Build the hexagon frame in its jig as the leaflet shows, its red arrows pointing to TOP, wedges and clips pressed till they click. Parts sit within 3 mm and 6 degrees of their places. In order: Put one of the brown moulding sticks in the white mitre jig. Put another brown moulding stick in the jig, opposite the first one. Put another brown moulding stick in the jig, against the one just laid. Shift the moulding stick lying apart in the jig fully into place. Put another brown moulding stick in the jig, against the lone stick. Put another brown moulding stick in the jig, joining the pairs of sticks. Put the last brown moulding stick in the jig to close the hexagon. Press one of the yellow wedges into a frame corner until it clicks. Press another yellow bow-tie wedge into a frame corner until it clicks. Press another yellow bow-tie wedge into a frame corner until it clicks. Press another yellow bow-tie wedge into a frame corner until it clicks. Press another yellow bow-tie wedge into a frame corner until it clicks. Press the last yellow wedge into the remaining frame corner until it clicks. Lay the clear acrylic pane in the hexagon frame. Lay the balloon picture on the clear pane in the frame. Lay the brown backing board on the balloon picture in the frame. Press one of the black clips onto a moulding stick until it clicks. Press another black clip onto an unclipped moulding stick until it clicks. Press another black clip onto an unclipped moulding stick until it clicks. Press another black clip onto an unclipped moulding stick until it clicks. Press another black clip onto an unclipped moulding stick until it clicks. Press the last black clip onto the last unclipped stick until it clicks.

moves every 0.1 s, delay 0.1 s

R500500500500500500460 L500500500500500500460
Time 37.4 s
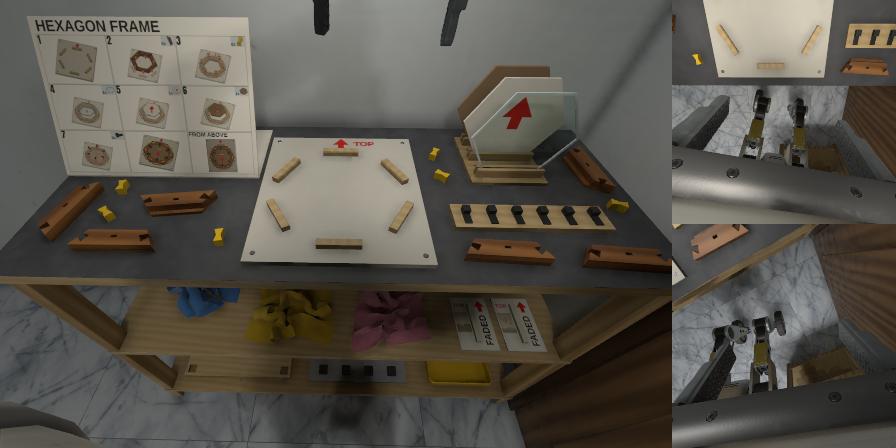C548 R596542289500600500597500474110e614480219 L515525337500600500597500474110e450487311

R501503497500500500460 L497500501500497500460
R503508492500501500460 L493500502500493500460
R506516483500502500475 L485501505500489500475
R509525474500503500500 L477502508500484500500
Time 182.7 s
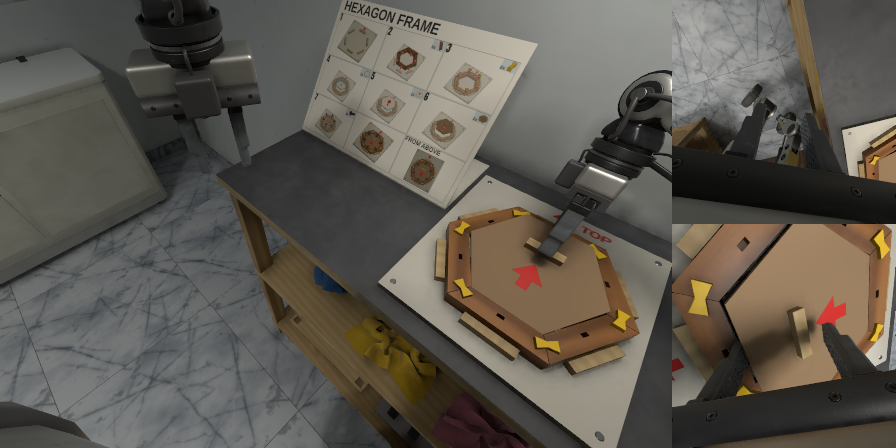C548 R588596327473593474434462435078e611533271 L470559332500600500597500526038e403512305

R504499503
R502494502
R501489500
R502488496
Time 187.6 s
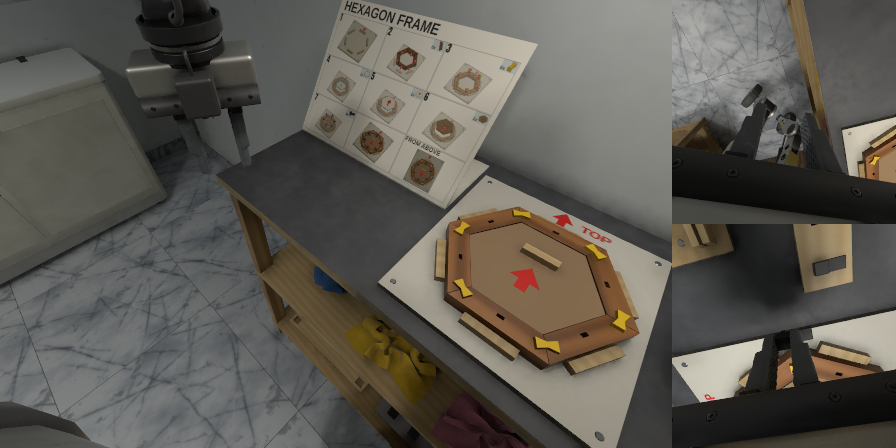C548 R613592290500600499429499429015e631529219 L470559332500600500597500526038e403512305

R484500551e493497552
R484500551e488498550
R485500551e484500549
R485499551e480500547
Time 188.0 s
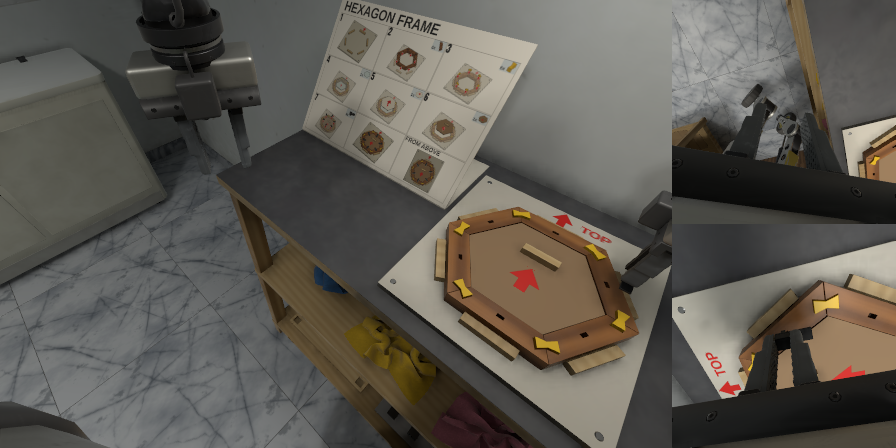C548 R606593313500600499429499429015e628528242 L470560332500600500597500526038e403512305

R485503547
R487506542
R491509531
R495510519
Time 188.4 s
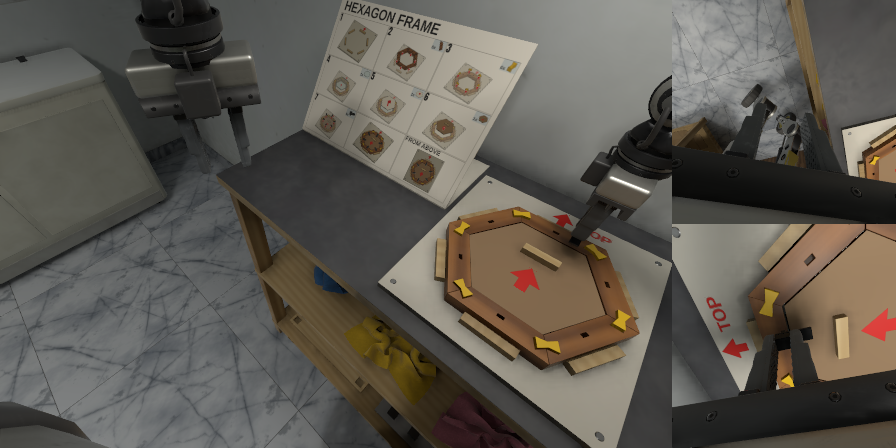C548 R600594333500600499429499429015e619529262 L470559332500600500597500526038e403512305

R498507508
hold
R501500500
R501500500
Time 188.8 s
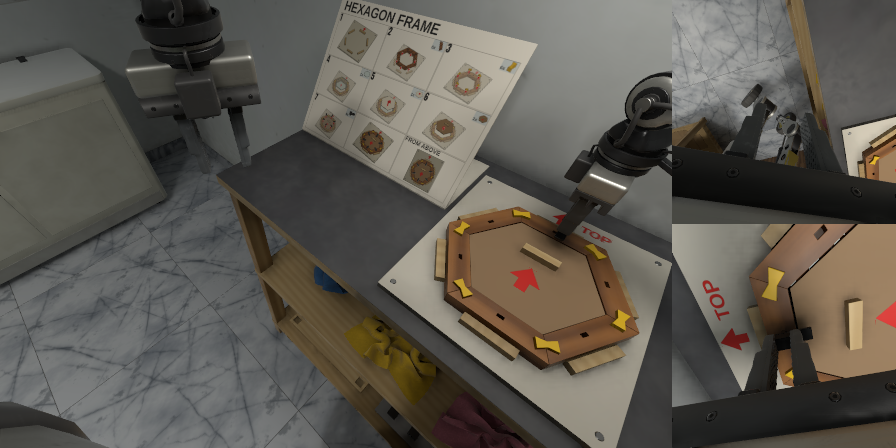C548 R599596336500600500430500429015e615530267 L470559332500600500597500526038e403512305

R500500500
R498500501
R496501503
R496501504
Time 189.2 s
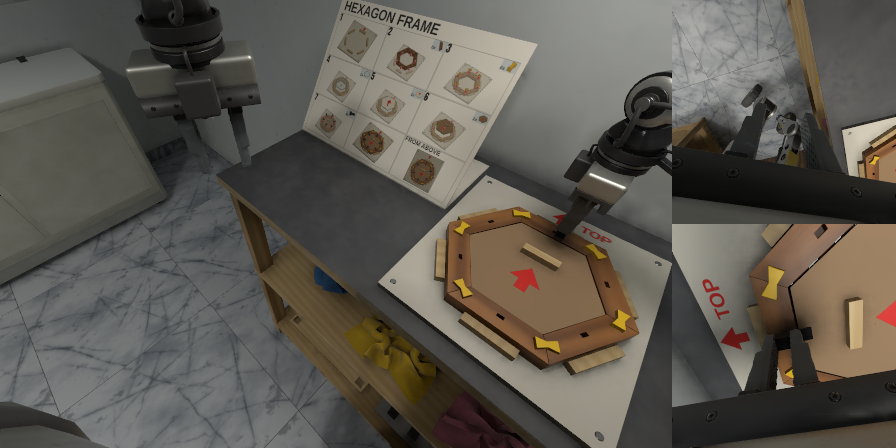C548 R599596337500600500430500429015e615530267 L470559332500600500597500526038e403512305

R498503503
R500505501
R500506500
R500505499
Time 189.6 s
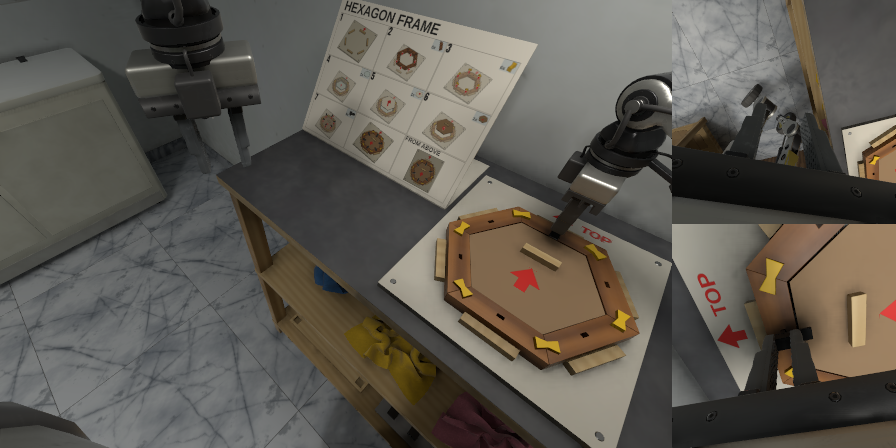C548 R598598338500600500430500429015e614531268 L470560332500600500597500526038e403512305

R500506500
R500506500
R500506500
R500507500
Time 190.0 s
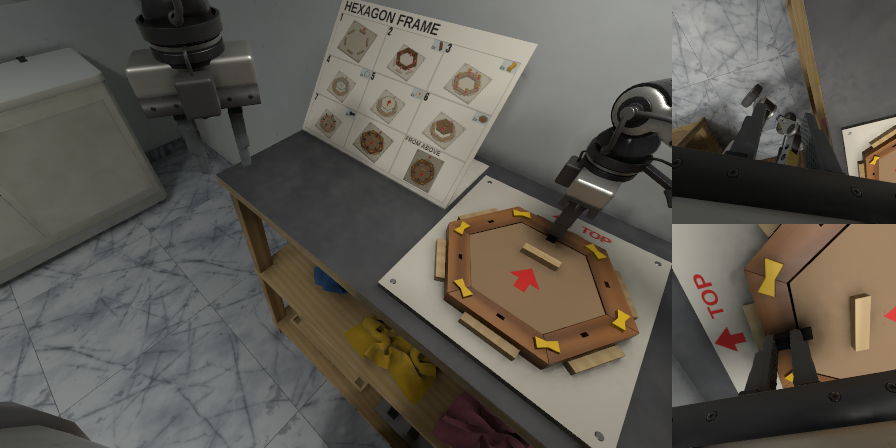C548 R598600338500600500430500429015e614532269 L470559332500600500597500526038e403512305

R500510500
R500512499
hold
hold
R500506500
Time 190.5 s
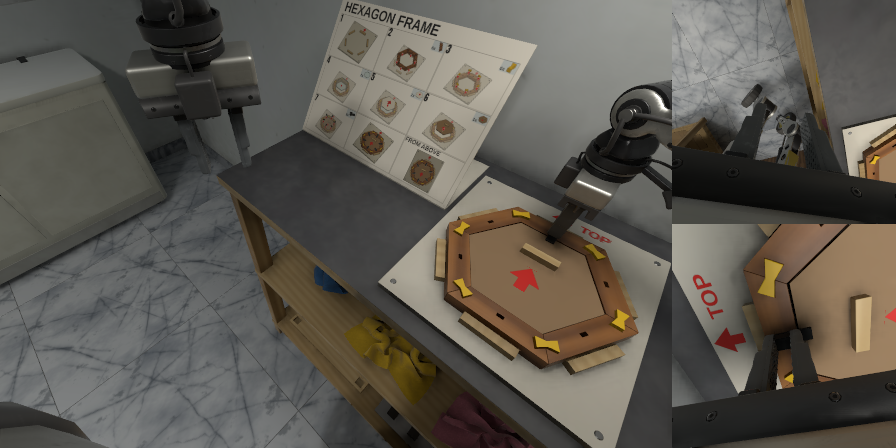C548 R598600338500600500429500429015e614533269 L470560332500600500597500526038e403512306

R500501500500500501511
R500500500
R500498500
R500493500
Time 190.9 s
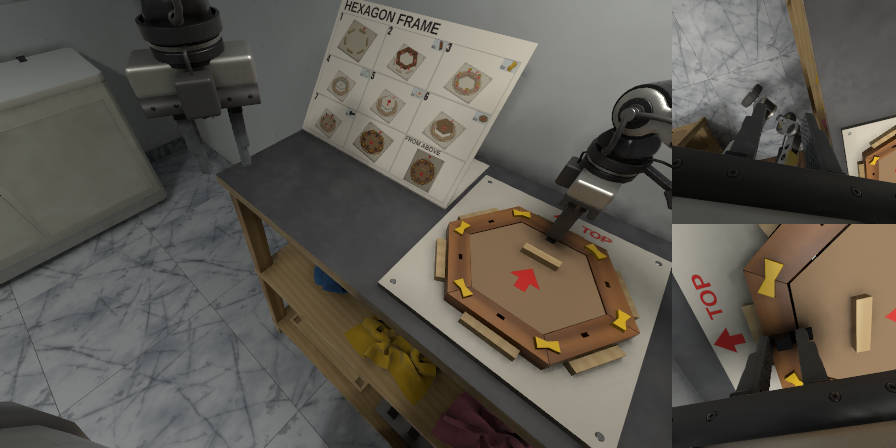C548 R598600338499600500429499429026e614532268 L470559332500600500597500526038e403512305

R500489500
R501488497
R504488492500500500504
R510492481
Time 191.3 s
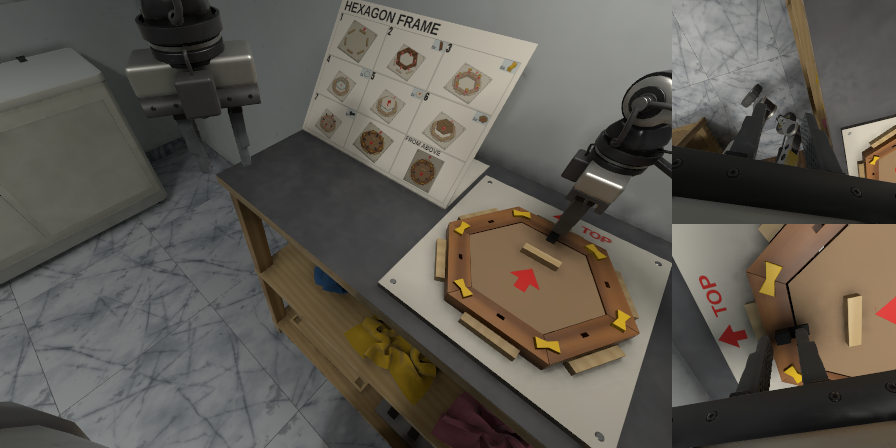C548 R598596337499600500429500429026e615531267 L470559332500600500597500526038e403512305

R515497470
R520500461
R522500456
R523500454
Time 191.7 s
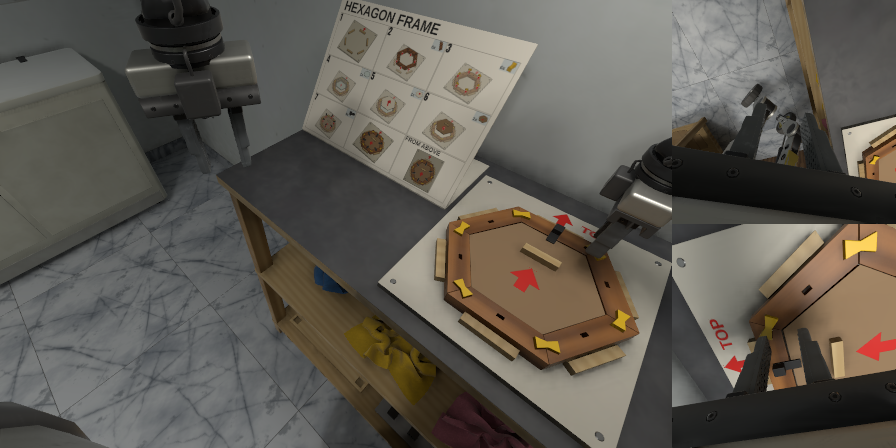C548 R605594322500600500429500429030e623529255 L470559332500600500597500526038e403512305

R523500454
R523500454
R522500454
R522501454
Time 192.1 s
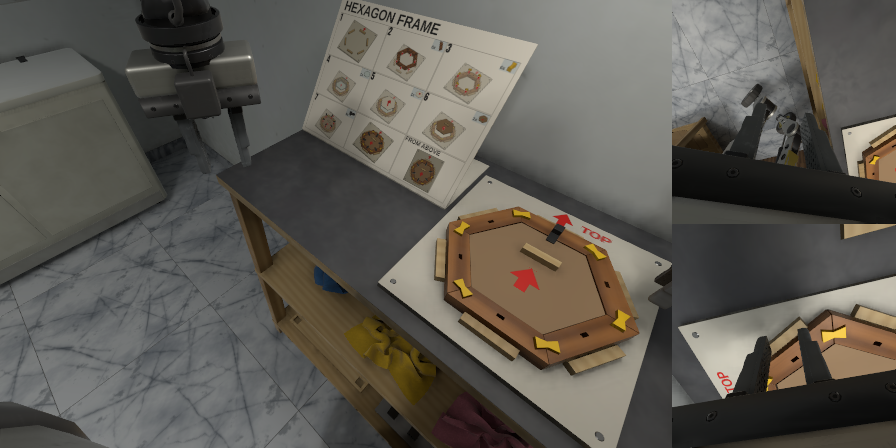C548 R615594302499600501429500429030e630529234 L470559332500600500597500526038e403512305

R523501454
R523500454
R523500454
R523500454499500499500
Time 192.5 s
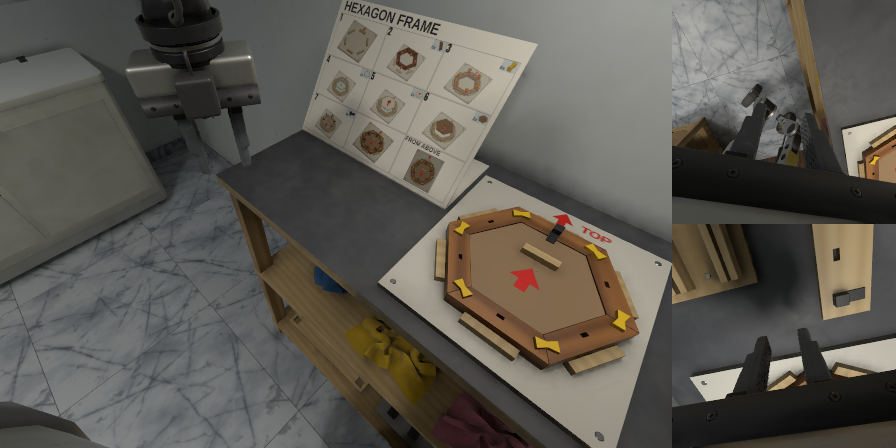C548 R624594284499600501429500429030e631529212 L470559332500600500597500526038e403512305

R522500455
R522500455e486502457 Le500500500
R523501454
R523501454
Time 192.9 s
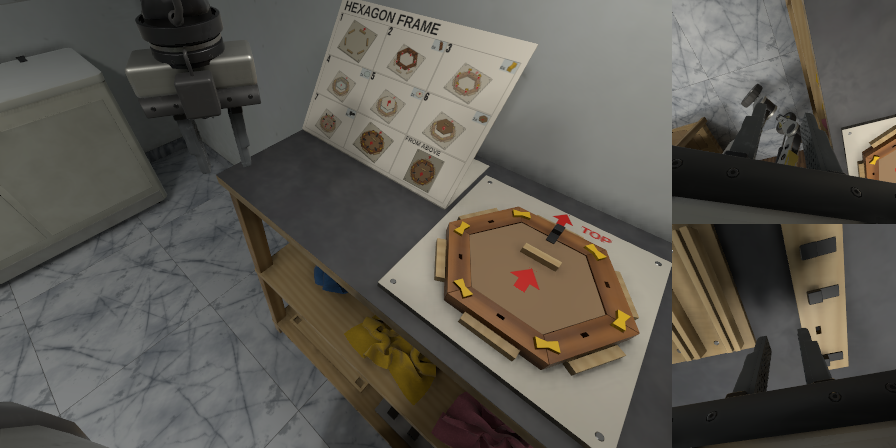C548 R635594261500600500429500429030e626529192 L470560332500600500597500526038e403512305

R522500454
R521500456e480500469
R520500460e482503475
R515500470
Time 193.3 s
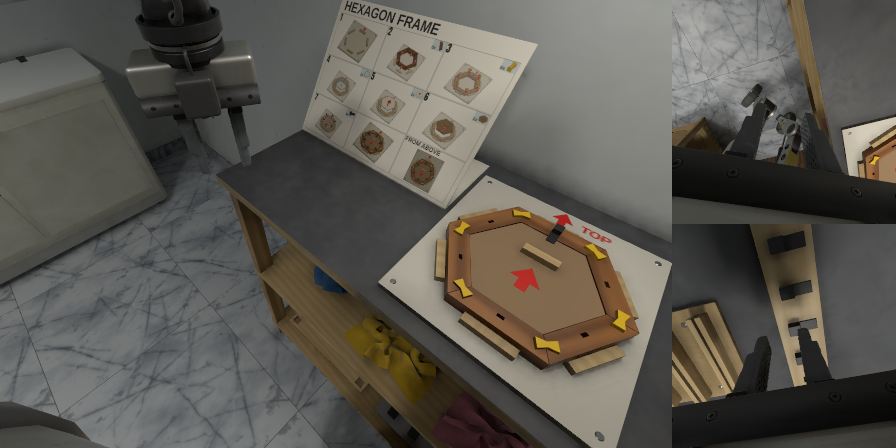C548 R644594241500600500429500429030e617529177 L470559332500600500597500526038e403512305

R509500481
R505500492
hold
R500500500
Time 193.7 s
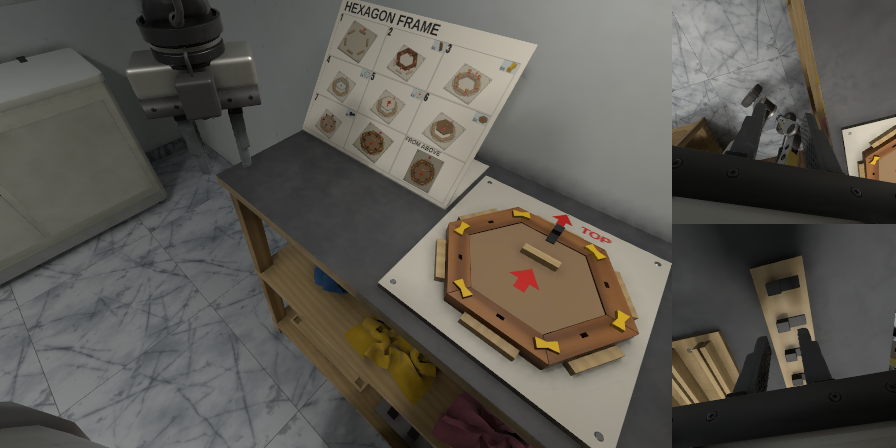C548 R648594234500600500429500429030e613529171 L470560332500600500597500526038e403512305

hold
R500502500
R500514501
R500525501
R500523501
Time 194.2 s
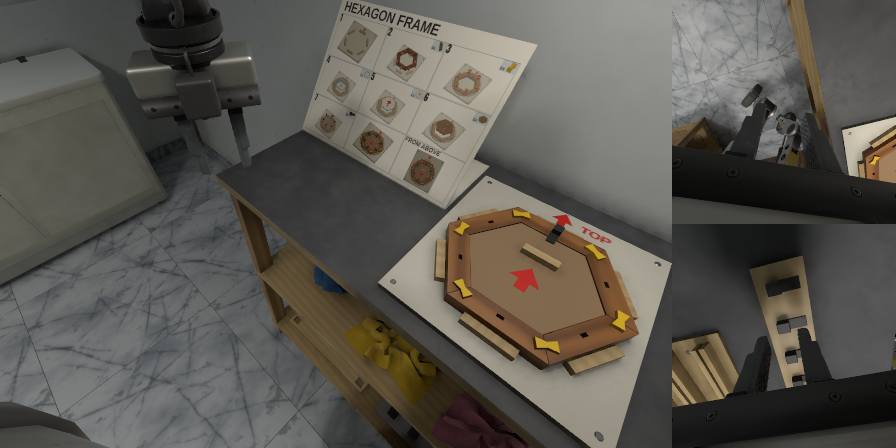C548 R648597234500600500429500429030e614529172 L470560332500600500597500526038e403512305

R500516501
R500510500
R500506500
R500503500
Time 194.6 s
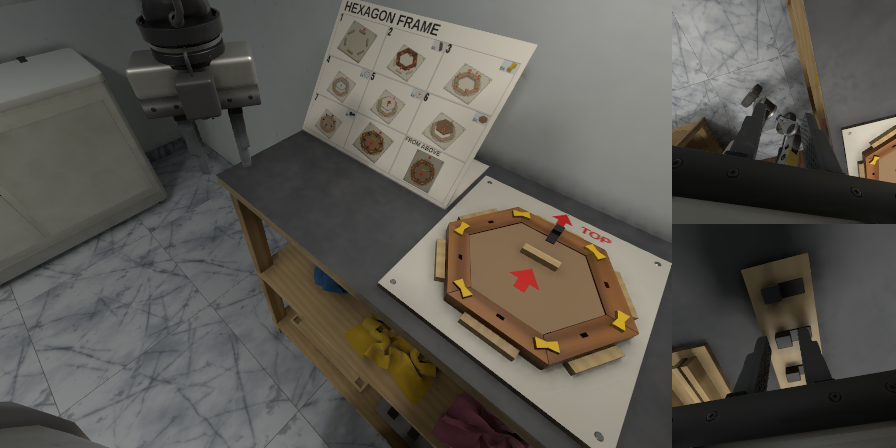C548 R648605234500600500429500429030e615529174 L470560332500600500597500526038e403512305

hold
hold
R500500500500500500470
hold
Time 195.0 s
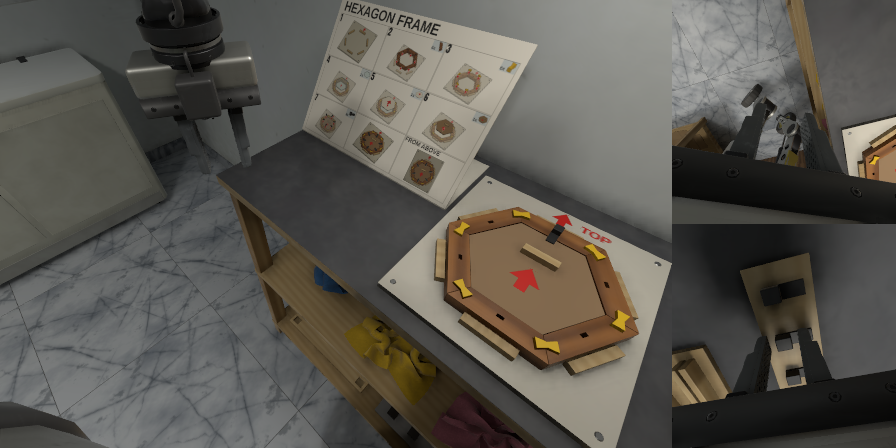C548 R648606234500600500429500429030e615529174 L470560332500600500597500526038e403512305

hold
hold
R500499500
R500495500
R499490500e498503498
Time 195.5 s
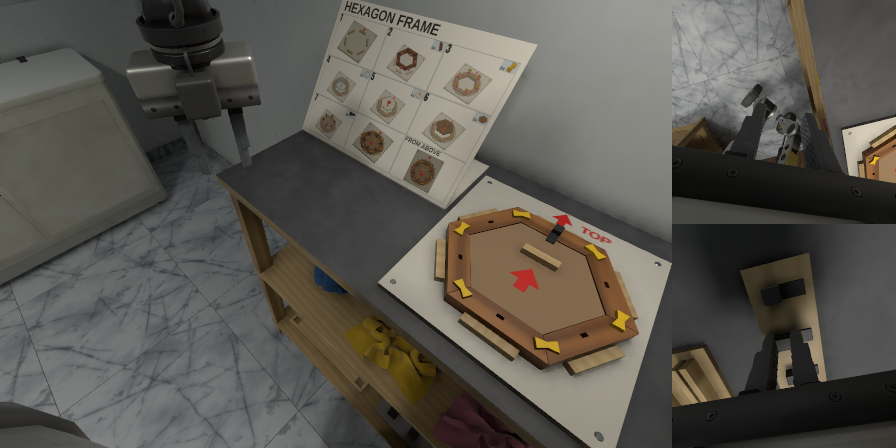C548 R648605234500600500429500429015e615529174 L470560332500600500597500526038e403512305

R499481501500499500500e497503496
R498475503500497500500
R491477508500492500500
R484483515500487500500
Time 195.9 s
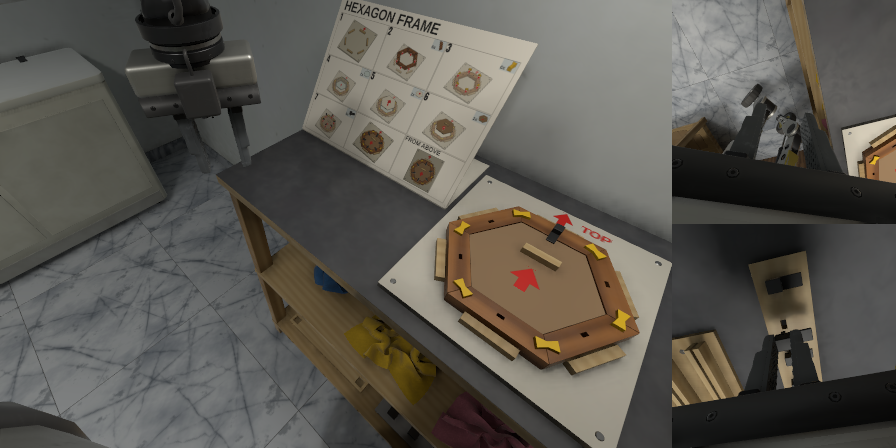C548 R647596235500600500432500427015e614529172 L470559332500600500597500526038e403512305

R477491522500483501500
R472497528500481501500
R470500530500481500500e511502518
R469501530500482500500e513503520
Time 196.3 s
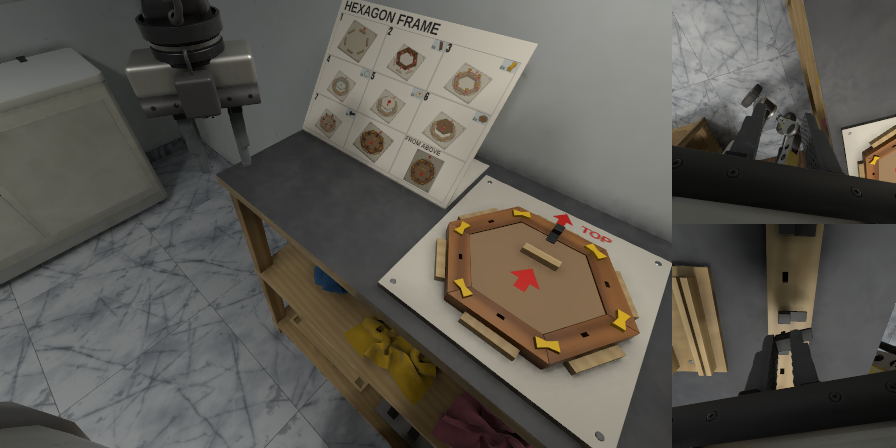C548 R636593246500600500453500411015e617528176 L470559332500600500597500526038e403512305

R469500530500482500500e514502522
R469500530500481500500
R469500530500481500500
R469500531500481501500
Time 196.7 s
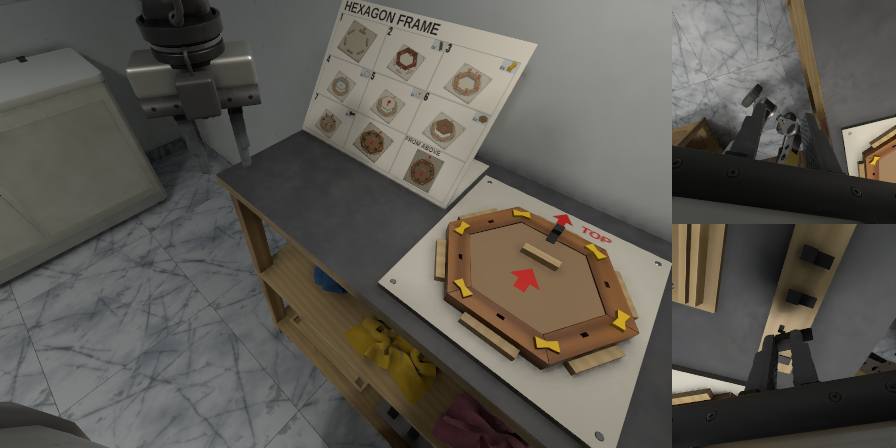C548 R623593259501600499481500402015e623529186 L470560332500600500597500526038e403512305

R469500531500482501500
R469500530501482500500
R469500530501481500500
R469500530500481500500
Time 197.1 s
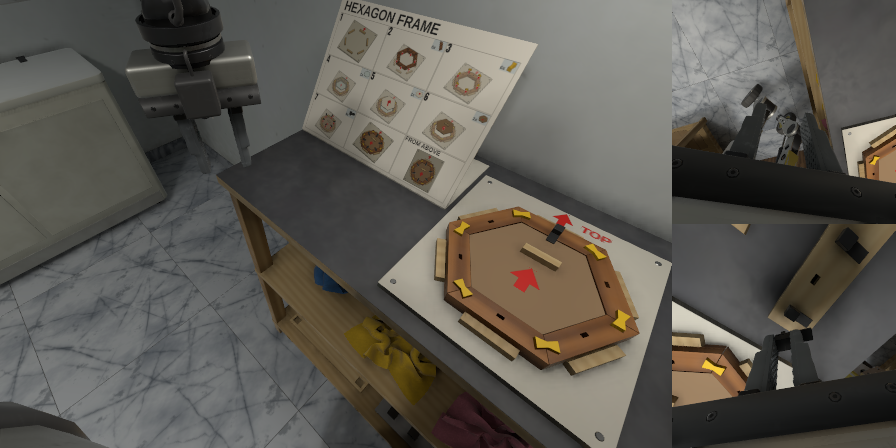C548 R609593273500600500509500400015e629529202 L470559332500600500597500526038e403512305

R469500530500482500500
R469500530500482501500
R469500530500481501500e498498547
R469500530500481500500e495496547
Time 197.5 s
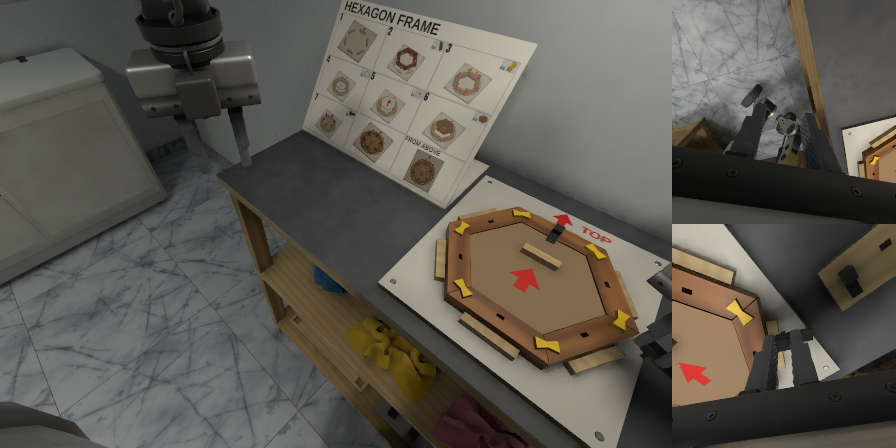C548 R595593286500600499537499407015e631529222 L470559332500600500597500526038e403512305

R469499531501481500500
R469500530501482500500
R469500530500482500500
R469500530500481500500
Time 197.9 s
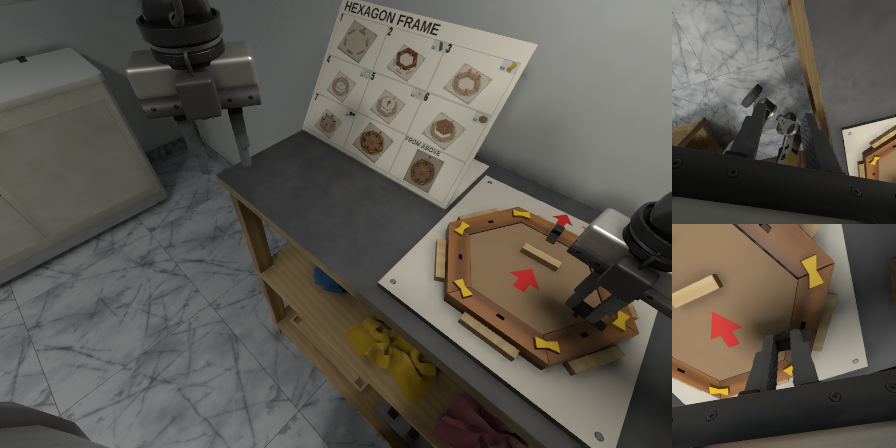C548 R582593300501600500562499421015e628529243 L470560332500600500597500526038e403512305

R469500530501481501500
R469500530501481501500
R469499530500482500500
R469500530500482500500
